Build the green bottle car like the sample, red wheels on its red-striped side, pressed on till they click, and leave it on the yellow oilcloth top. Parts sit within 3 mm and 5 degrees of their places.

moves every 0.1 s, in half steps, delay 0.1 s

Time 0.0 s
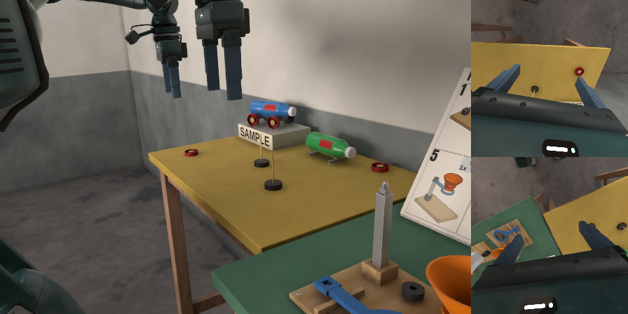C517 R492516406501600501471500596110e495467331 L457529498499600500471500596110e385457510

hold
B502502502
B507506507
B514511514
B520517520
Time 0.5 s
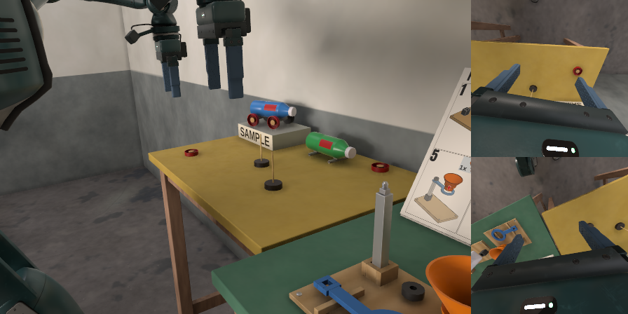C517 R493516409501600501470499595110e496467333 L456529500499600500470500595110e385457512

B526523526
B532528531
B536531535
B538534538
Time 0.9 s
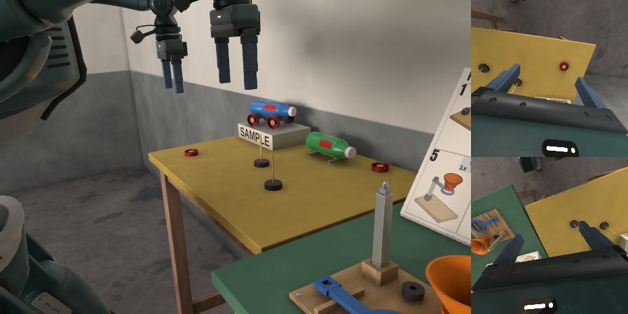C517 R499516432500600501462500592110e507467354 L454529520499600500462500592110e382457523

B540535541
B540536541
B540536541
B540535540
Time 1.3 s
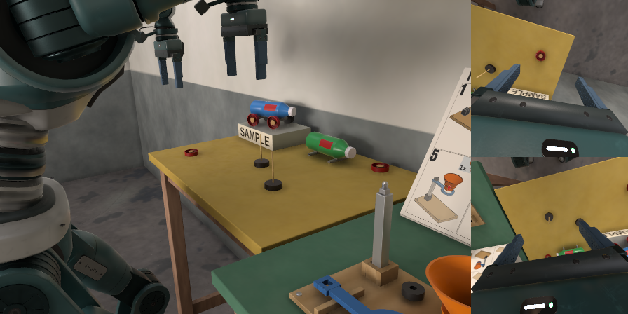C517 R503516466500600501451500587110e521467389 L448529547499600500450500587110e376457541

B537533538
B533530534
B529525529
B524520524
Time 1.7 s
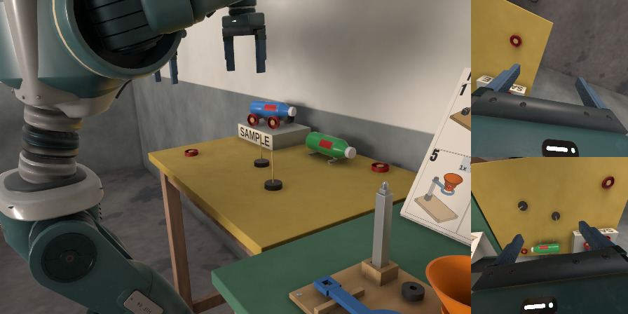C517 R504516497500600500441500581110e530467424 L439530572500600499441500581110e368457558

B518515518
B511510511
B505504505
hold
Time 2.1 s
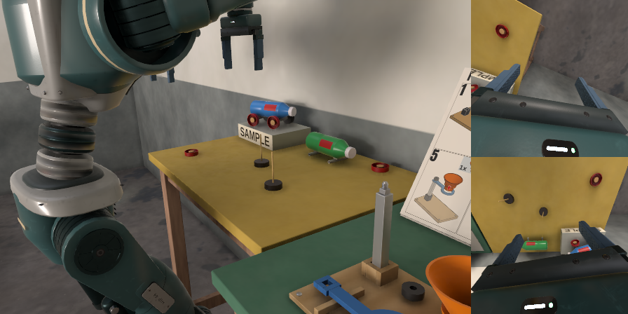C517 R503517510500600500437500578110e534467441 L435530582500600499437500578110e364457566

hold
hold
hold
E499500
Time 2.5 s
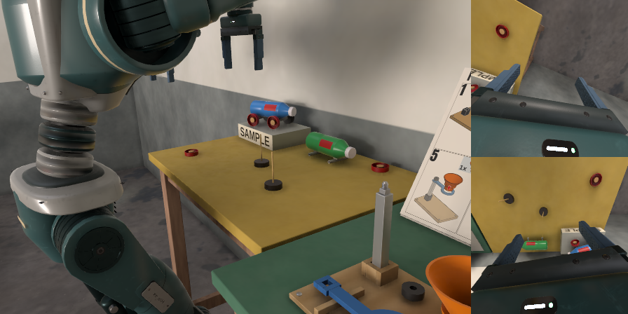C517 R503516509500600501437500578110e534467441 L435529581499600500437500578110e364457566

E484500
E455500
E422500
E397500
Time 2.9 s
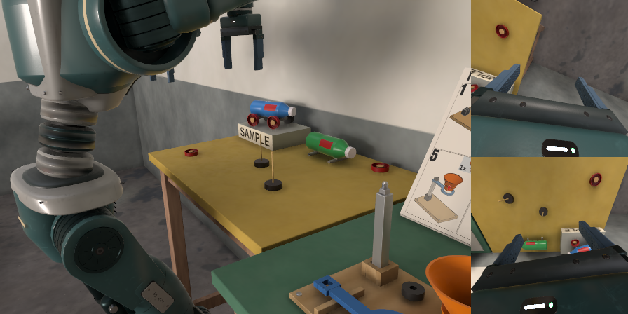C517 R503516510500600501437500578110e534467441 L435529581499600500437500578110e364457566

E388500
E399500
E427500
hold
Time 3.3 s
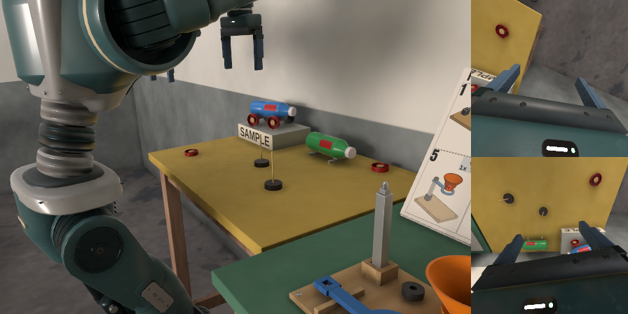C517 R503516510500600501437500578110e534467441 L435529581499600500437500578110e364457566

hold
hold
hold
hold
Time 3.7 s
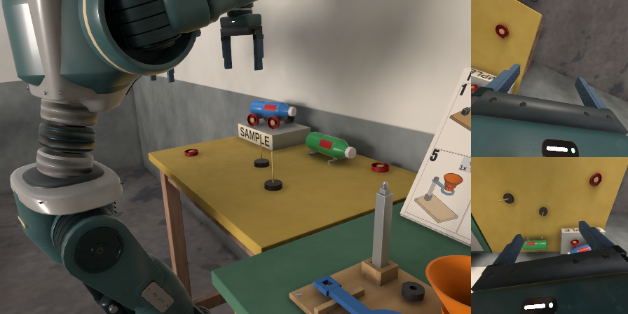C517 R503516510500600501437500578110e534467441 L435529581499600500437500578110e364457566

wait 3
L497500501
L494500503500498500500
L490500506501496498500
L488500509501494498500e487502495
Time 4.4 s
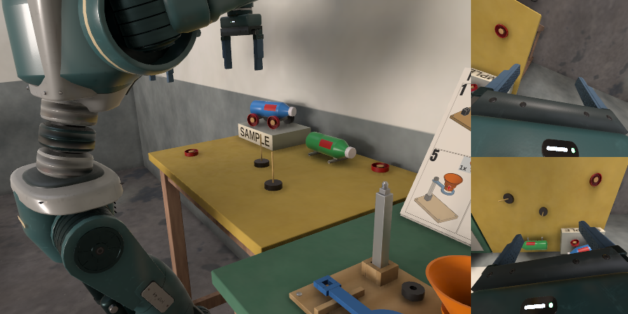C517 R503516510500600501437500578110e534467441 L434529582500600500436500577110e363458566

L484502509499494497500e483502493
L481504510499492497500e479510493
L478506511499492497500e476514494
L477506513497492496500e474516493
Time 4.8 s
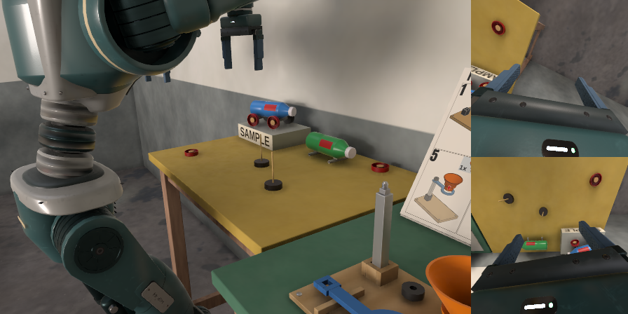C517 R503517509500600501437500578110e534467441 L430530584502600500432502573110e359459564

L476508510498490495500e473520492
L478512506498490495500e473524492
L482516504497490494500e474528493
L483518502494490494500e476532494
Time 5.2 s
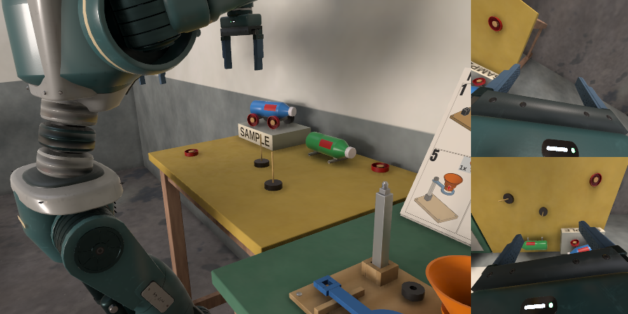C517 R503516510500600501437500578110e534467441 L426532586506600498427506568110e353464563

L488522498494492494500e475540496
L494526494493494492500e481542497
L501528489493496492500e483546498
L510528485491498491500e490550501
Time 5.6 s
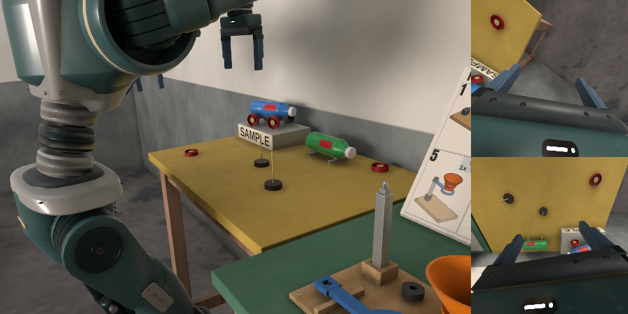C517 R503517509500600501437500578110e534467441 L424537585513599493424514563110e348472561

L518528483491502491500e497550505
L526530478491504491500e507548508
L535526473493506492500e511550508
L542524468493508492500e520550513
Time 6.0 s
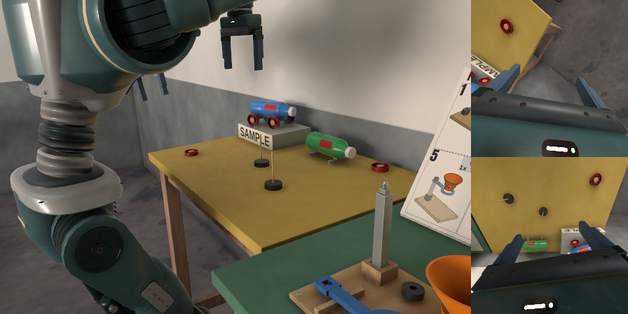C517 R503517510500600501437500578110e534467441 L428544580519597487426523564110e347483562

L549520468495512493500e527544517
L555516466497516494500e537538520
L559512462497518494500e543534521
L558508461500518496500e548524521
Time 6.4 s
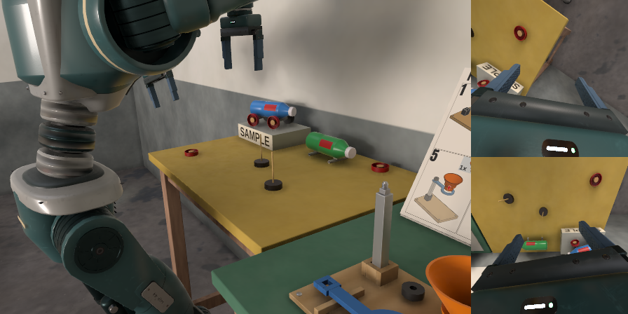C517 R503516510500600501437500578110e534467441 L440548573523595481435529570110e353493566

L558504461502520496500e549514522
L557500462505522496500e552506521
L553496465508522498500e555500521
L549494468509522500500e558494520
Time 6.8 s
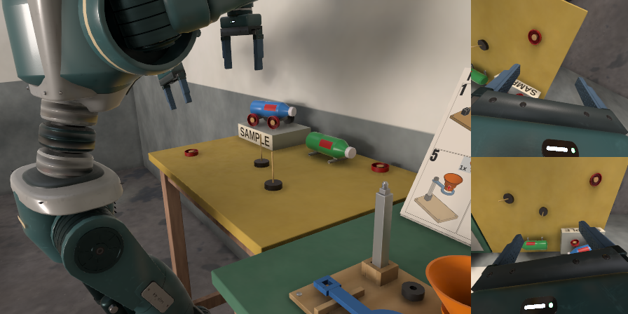C517 R503516510500600501437500578110e534467441 L453549564522595480448529580110e364497571

L546492470511522501500e556484519
L541490475513520500500e553480515
L536488481515518501500e552474512
L529488484516518504500e549470511
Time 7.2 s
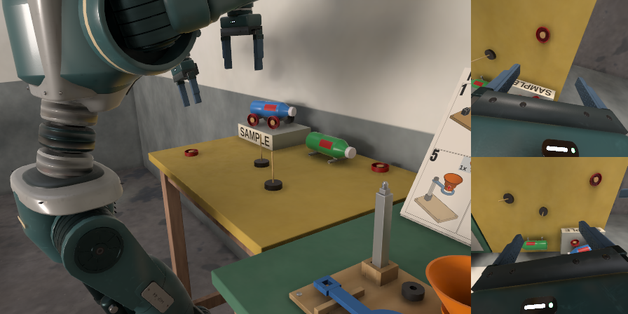C517 R503516510500600501437500578110e534467441 L462547558518597486461520590110e377494575

L526488489519518503500e548466508
L521488495519516503500e540462506
Re501500498 L516486500518514505500e535462503
L513486500518512505500e531460501
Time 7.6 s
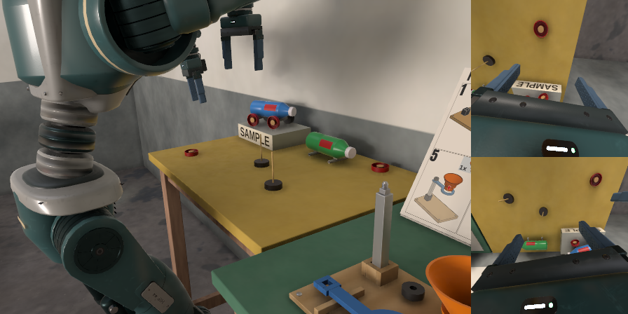C517 R503516510500600501437500578110e534467441 L468544557513599497473506596110e387487577

L512488504518510505500e528462499
L508488507516508504500e522466498
L507488508514506503500e517472498
L505488507512506502500e515474497
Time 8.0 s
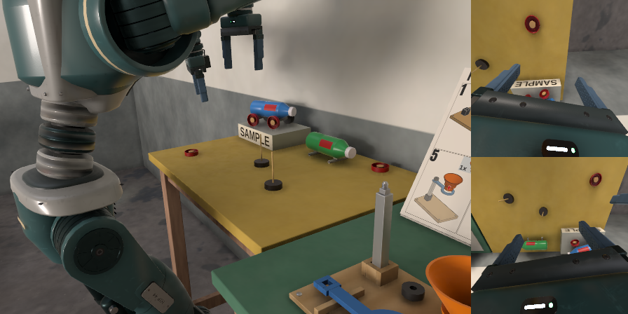C517 R503516510500600501437500578110e534467441 L470541558510599509480493598110e393479577

L502490508510506503500e511478497
L503492506508504502500e511482497
L502496505506502501500e508488498
L501498503
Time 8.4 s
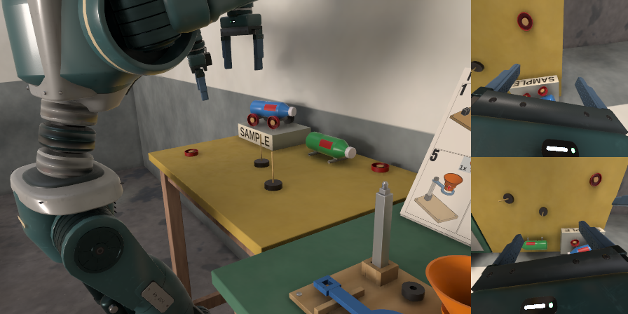C517 R503516510500600501437500578110e534467441 L471539560509598516484485598110e396474576

L500498500502500501500
hold
hold
R519506494500502500460 L516504491503506499460
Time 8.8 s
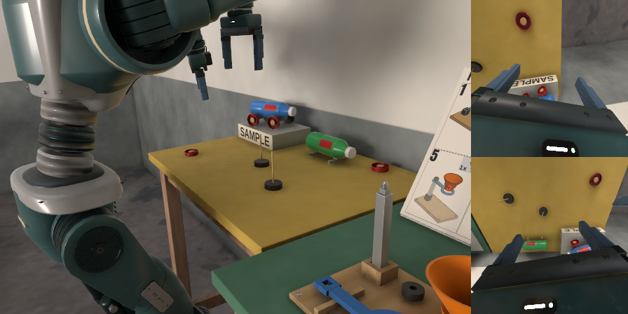C517 R503516510500600501437500578110e534466441 L471539560508598518484484597110e397473576

R542514486500502500460 L535510478505516498460
R567524477500504500460 L558516463508524498463
R586530472500504500460 L575520454511530497500
R592532468500506500500 L581520451513534498500e590496476
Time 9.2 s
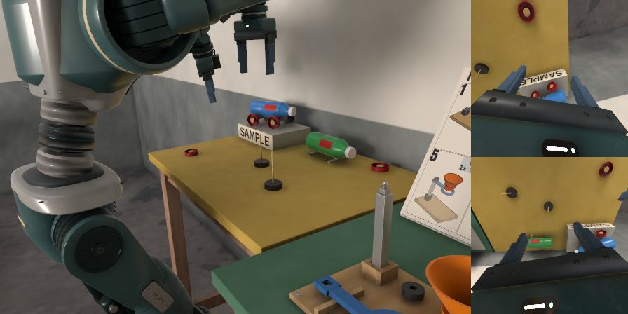C517 R514520506500600501439500579087e537469436 L480542554512597521497479598083e405473575

R595532467500506500500 L582520449513534498500
R594532469500506500500 L580520448514534496500
R594532469500506500500 L580522448512536495500
R597532468500506500500 L582522449512536495500
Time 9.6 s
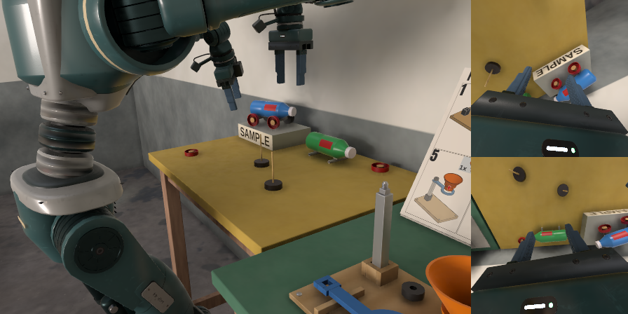C517 R535528499500600501443499582060e540475425 L499546543520594526523469592068e425474569

R595534467500506500500 L582520449514534496500e572510455
R594536469498506499500 L583522447514534496500e571510450
R591540470499506497500 L583522447514534496500e564518448
R583550472501506498500 L582522449513536498500e558522447
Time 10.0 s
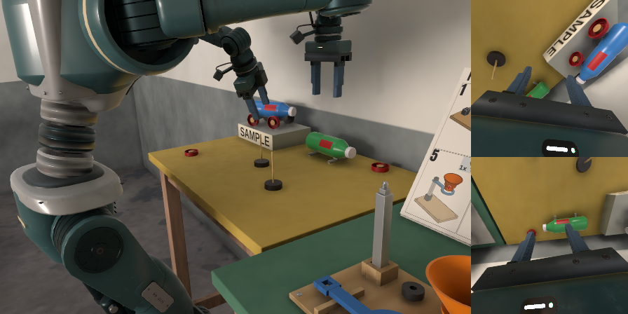C517 R556535492500600500446500584060e542479419 L517551532530591529545460580068e441477559

R575562475500506500500 L583520447511536497500e556520442
R571574477500506500500 L583520447512534495500e554522438
R565578481501504498500 L582522449514534496500e549524435
R563580480501506498500 L580522448514534496500
